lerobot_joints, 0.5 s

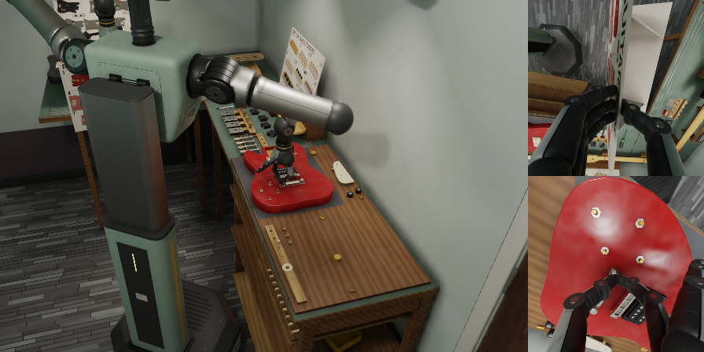R joints 23 78 -54 126 -71 -27 60, 305 -365 84, 1 -1 -100, 36 93 0, 0, tips 0 -8 145, 23 100 131, 0 7 147, -23 100 131. L joints 157 63 -147 118 -84 21 -3, 434 414 401, 5 5 -100, 72 69 7, 0, tips 0 9 144, 23 -6 146, 0 -6 146, -23 -6 146. Torso joints 870. Base. Camera -1059 -747 1122, 77 26 -59, 33 -94 2
{"right_j1.pos": 22.9, "right_j2.pos": 77.8, "right_j3.pos": -53.8, "right_j4.pos": 125.9, "right_j5.pos": -70.9, "right_j6.pos": -27.3, "right_j7.pos": 60.4, "right_grip.pos": 0, "right_thumb_x.pos": 0.0, "right_thumb_y.pos": -7.7, "right_thumb_z.pos": 144.9, "right_index_x.pos": 23.0, "right_index_y.pos": 100.3, "right_index_z.pos": 131.4, "right_middle_x.pos": 0.0, "right_middle_y.pos": 6.7, "right_middle_z.pos": 147.4, "right_ring_x.pos": -23.0, "right_ring_y.pos": 100.3, "right_ring_z.pos": 131.4, "left_j1.pos": 157.2, "left_j2.pos": 62.6, "left_j3.pos": -146.7, "left_j4.pos": 118.3, "left_j5.pos": -83.8, "left_j6.pos": 21.3, "left_j7.pos": -2.9, "left_grip.pos": 0, "left_thumb_x.pos": 0.0, "left_thumb_y.pos": 9.1, "left_thumb_z.pos": 143.8, "left_index_x.pos": 23.0, "left_index_y.pos": -6.0, "left_index_z.pos": 145.7, "left_middle_x.pos": 0.0, "left_middle_y.pos": -6.1, "left_middle_z.pos": 145.7, "left_ring_x.pos": -23.0, "left_ring_y.pos": -6.0, "left_ring_z.pos": 145.6, "t1.pos": 870.5, "forward.pos": 0.0, "left.pos": 0.0, "turn_left.pos": 0.0}

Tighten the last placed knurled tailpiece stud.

{"right_j1.pos": 19.9, "right_j2.pos": 77.8, "right_j3.pos": -50.9, "right_j4.pos": 125.4, "right_j5.pos": -70.4, "right_j6.pos": -27.3, "right_j7.pos": 126.8, "right_grip.pos": 0, "right_thumb_x.pos": 0.0, "right_thumb_y.pos": -5.6, "right_thumb_z.pos": 144.5, "right_index_x.pos": 23.0, "right_index_y.pos": 100.7, "right_index_z.pos": 131.1, "right_middle_x.pos": 0.0, "right_middle_y.pos": 2.9, "right_middle_z.pos": 145.3, "right_ring_x.pos": -23.0, "right_ring_y.pos": 100.7, "right_ring_z.pos": 131.1, "left_j1.pos": 157.4, "left_j2.pos": 62.5, "left_j3.pos": -146.6, "left_j4.pos": 118.4, "left_j5.pos": -83.9, "left_j6.pos": 21.3, "left_j7.pos": -2.8, "left_grip.pos": 0, "left_thumb_x.pos": 0.0, "left_thumb_y.pos": -12.7, "left_thumb_z.pos": 130.9, "left_index_x.pos": 23.0, "left_index_y.pos": 8.5, "left_index_z.pos": 138.2, "left_middle_x.pos": 0.0, "left_middle_y.pos": 8.9, "left_middle_z.pos": 137.7, "left_ring_x.pos": -23.0, "left_ring_y.pos": 8.1, "left_ring_z.pos": 138.5, "t1.pos": 870.3, "forward.pos": -0.1, "left.pos": 0.0, "turn_left.pos": 0.0}
